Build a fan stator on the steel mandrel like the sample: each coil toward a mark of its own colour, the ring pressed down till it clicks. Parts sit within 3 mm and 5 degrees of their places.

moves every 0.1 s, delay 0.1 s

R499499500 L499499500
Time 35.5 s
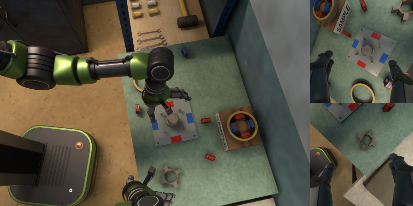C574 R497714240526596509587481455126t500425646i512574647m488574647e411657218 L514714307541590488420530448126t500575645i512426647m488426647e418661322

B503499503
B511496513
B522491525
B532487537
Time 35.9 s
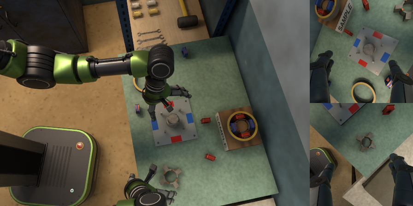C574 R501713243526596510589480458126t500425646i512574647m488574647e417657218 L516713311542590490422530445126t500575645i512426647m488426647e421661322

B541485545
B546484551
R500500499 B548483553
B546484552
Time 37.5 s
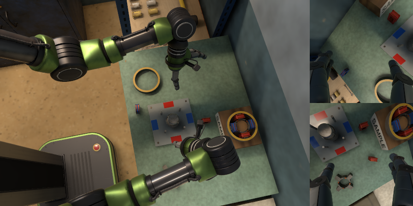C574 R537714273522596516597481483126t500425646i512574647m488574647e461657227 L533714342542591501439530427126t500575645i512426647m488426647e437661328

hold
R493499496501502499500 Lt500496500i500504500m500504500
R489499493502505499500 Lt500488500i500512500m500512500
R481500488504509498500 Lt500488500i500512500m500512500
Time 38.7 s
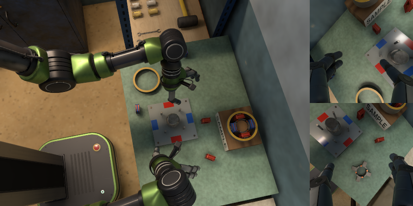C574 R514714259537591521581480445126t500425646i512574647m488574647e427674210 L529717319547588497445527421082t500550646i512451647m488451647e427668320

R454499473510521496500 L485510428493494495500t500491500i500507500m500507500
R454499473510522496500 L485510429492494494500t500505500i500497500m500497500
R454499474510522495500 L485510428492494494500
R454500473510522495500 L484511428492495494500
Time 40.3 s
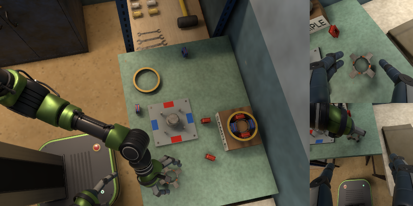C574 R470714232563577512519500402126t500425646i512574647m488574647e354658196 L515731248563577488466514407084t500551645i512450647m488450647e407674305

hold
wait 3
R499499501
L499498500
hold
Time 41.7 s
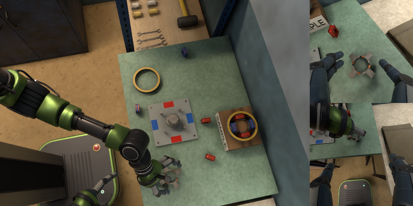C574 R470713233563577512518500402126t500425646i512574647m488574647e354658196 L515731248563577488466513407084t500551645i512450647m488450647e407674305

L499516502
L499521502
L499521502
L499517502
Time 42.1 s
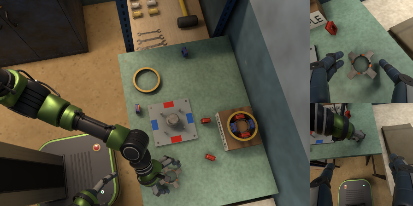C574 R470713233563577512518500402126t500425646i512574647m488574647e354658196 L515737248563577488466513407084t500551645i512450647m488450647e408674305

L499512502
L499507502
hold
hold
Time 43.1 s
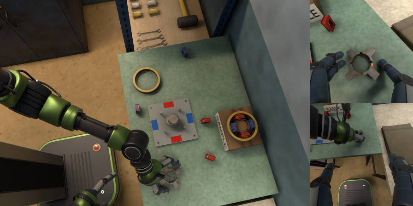C574 R470713233563577512518500402126t500425646i512574647m488574647e354658196 L515740249563577488466513407079t500551646i512450647m488460647e409674305

Lm500510501
L499500500t500484499m500510500
Lt500491499m500511500
Lm500512499
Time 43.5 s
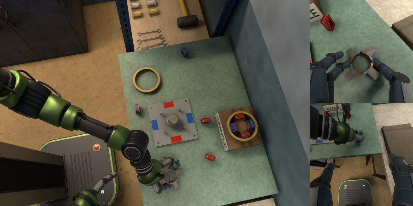C574 R470713233563577512518500402126t500425646i512574647m488574647e354658196 L515740249563577488466513407058t500534646i512450647m488468649e409674304

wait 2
L500489500
L499478500
L500461500
L499452500
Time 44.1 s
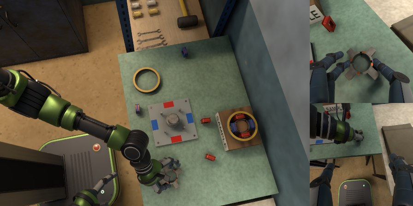C574 R470713233563577512518500402126t500425646i512574647m488574647e354658196 L515737249563577488466513407058t500534646i512450647m488469649e407674305

L499459501
hold
hold
hold
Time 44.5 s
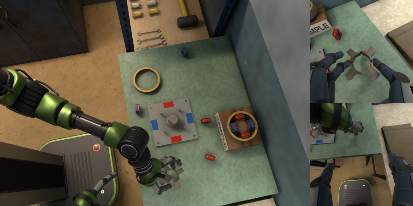C574 R470713233563577512518500402126t500425646i512574647m488574647e354658196 L515726249563577488466513407058t500534646i512450647m488469649e406674305

hold
L500496511500502499500
L500494524500504499500
L501491542500507498500
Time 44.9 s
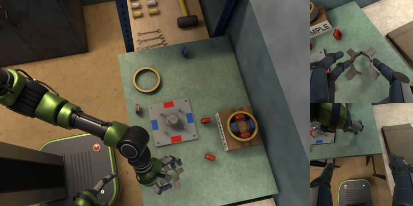C574 R470713232563577512518500402126t500425646i512574647m488574647e354658196 L515725250563577487465514407058t500534646i512450647m488469649e406674306

R498499501 L502490554500510498500
L503488563500512498500
L503489567500513499500
L503490568500513499500
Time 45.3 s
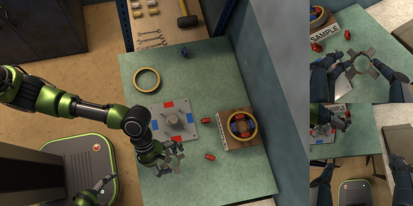C574 R470713233563577512518500402126t500425646i512574647m488574647e354658196 L516722267563575480455514412058t500534646i512450647m488469649e404675310

L503491568500513499500
L502493565501512498500
L502495560501511499500
L502499551501510499500
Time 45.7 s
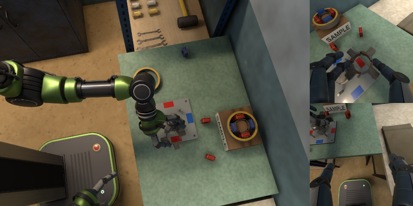C574 R470713233563577512518500402126t500425646i512574647m488574647e354658196 L517720288561574471443515419058t500534646i512450647m488469649e407674314

L501503541500508499500
L501507527
L499509514
L499507505501501500500
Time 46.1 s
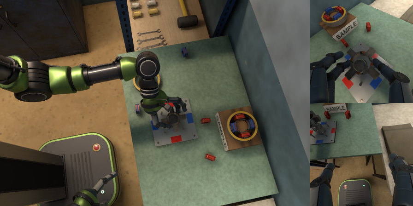C574 R470713233563577512518500402126t500425646i512574647m488574647e354658196 L518721301559573466437515424058t500534646i512450647m488469649e411673317

hold
hold
hold
hold
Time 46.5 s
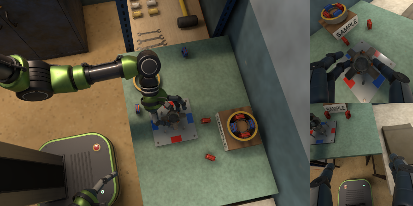C574 R470713233563577512518500402126t500425646i512574647m488574647e354658196 L518723301559574466436516425058t500534646i512450647m488469649e412673317

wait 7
L499499500500500499500
L500501500
L500503500499500498500
L499506500
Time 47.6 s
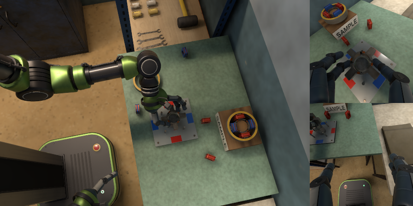C574 R470713233563577512518500402126t500425646i512574647m488574647e354658196 L518724301559573466436516425058t500534646i512450647m488469649e412673317

L499506500
L498507500
L499506500
L499506500
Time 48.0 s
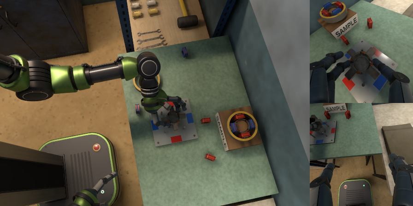C574 R470713233563577512518500402126t500425646i512574647m488574647e354658196 L518726302560572466437516424058t500534646i512450647m488469649e412673317

L499506500
L499506500
L498507500
L498506500
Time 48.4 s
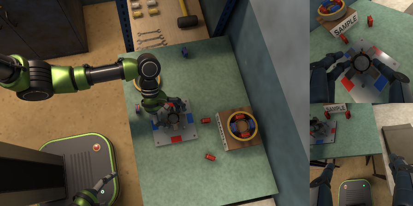C574 R470713233563577512518500402126t500425646i512574647m488574647e354658196 L518729302560572466437516424058t500534646i512450647m488469649e412673317

L498504500
L499502500
L499501500
hold
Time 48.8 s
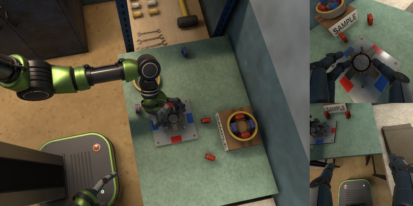C574 R470713233563577512518500402126t500425646i512574647m488574647e354658196 L518730302560572466437516424058t500534646i512450647m488469649e412673317

hold
L499500499t500495499m500508499
Lt500498500m500503500
Lt500501500i500499500m500499500
Lt500503500i500497500m500498500
Lt500504500i500496500m500497499
Lt500505500i500495500m500496499
Lt500513500i500488500m500483498
Lt500514500m500482498
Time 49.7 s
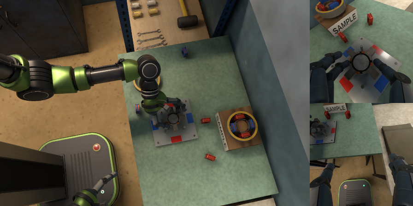C574 R470713233563577512518500402126t500425646i512574647m488574647e354658196 L518730301560572466437516424067t500539646i512446647m488464649e412673317

Li500494499m500487498
Lt500507499i500501499m500495499
L498495499t500507499i500505500
L498485499t500508499i500506500
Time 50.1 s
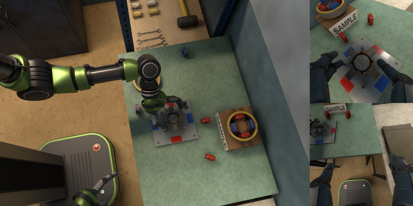C574 R470713233563577512518500402126t500425646i512574647m488574647e354658196 L518730302560572466437517424086t500547646i512439647m488449647e412673318

L495474500500498501500t500508499i500506500m500501500
L488468502501495502500t500502500i500507500
L480472505502490504500t500498500i500506500
L470483509503485506500
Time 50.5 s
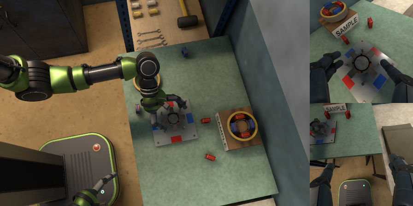C574 R470713233563577512518500402126t500425646i512574647m488574647e354658196 L516723302560573468439516423089t500554645i512446647m488450647e408674317

L463494511503481508500
L459503512503479509500
L458506512503479509500
L459509512503479508500
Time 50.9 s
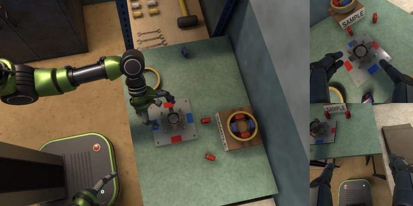C574 R470713233563577512518500402126t500425646i512574647m488574647e354658196 L505721306558579483454514412085t500552645i512449647m488450647e394676314

L460510512503479508500
L462511512503480508500
L465510511503482507500
L470508509503485506500
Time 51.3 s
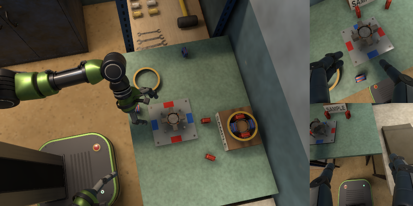C574 R470713233563577512518500402126t500425646i512574647m488574647e354658196 L492724310553585498474514404085t500552645i512449647m488450647e382676311

L476507507502488505500
L483505505502491504500
L488504504501494503500
hold
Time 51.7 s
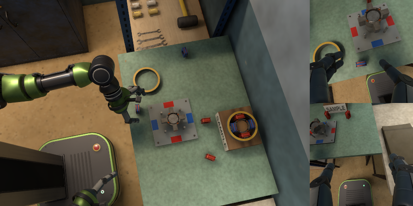C574 R470713233563577512518500402126t500425646i512574647m488574647e354658196 L485727313548588507486515402085t500552645i512449647m488450647e376675310

hold
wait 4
L500500500
L500501500
hold
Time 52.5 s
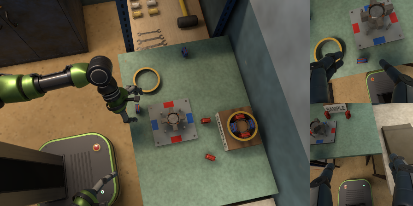C574 R470713233563577512518500402126t500425646i512574647m488574647e354658196 L484727313547588508488515402085t500552645i512449647m488450647e375675310

hold
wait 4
L501509500500499500500t500491500i500508500m500508500
L501519500t500487500i500512500m500511500
L502526501t500488500i500512500m500511500
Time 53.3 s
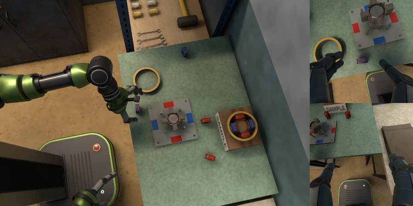C574 R470713233563577512518500402126t500425646i512574647m488574647e354658196 L484729313546588508488515402077t500547645i512453647m488453647e375675310

L501525501t500490500i500512500m500511500
L501520501i500504500m500504500
L501514500t500497500i500502500m500503500
L501508500t500495499i500504499m500504499
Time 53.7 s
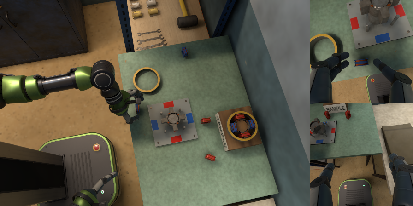C574 R470713233563577512518500402126t500425646i512574647m488574647e354658196 L484736313546588508489515402055t500536645i512464647m488464647e376675310

Lt500488498i500510499m500510499
Lt500498500i500502500m500502500
Lt500503501
hold
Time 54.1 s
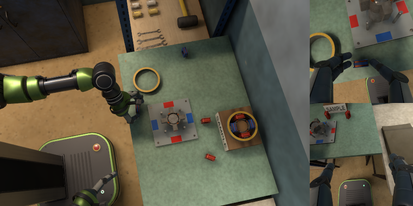C574 R470713233563577512518500402126t500425646i512574647m488574647e354658196 L485738313546588508489515402043t500529645i512469646m488469646e377675311

hold
Lt500490500m500508501
Lt500489500
Lm500509501
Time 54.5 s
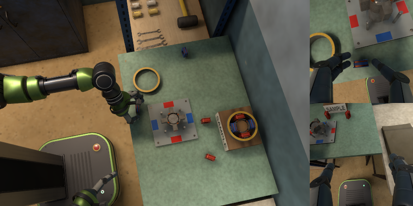C574 R470713233563577512518500402126t500425646i512574647m488574647e354658196 L485738313546588508489515402043t500529646i512467646m488470647e377675311

Lm500510499
Lm500511499
Lt500498500m500511498
Lt500496499m500512497
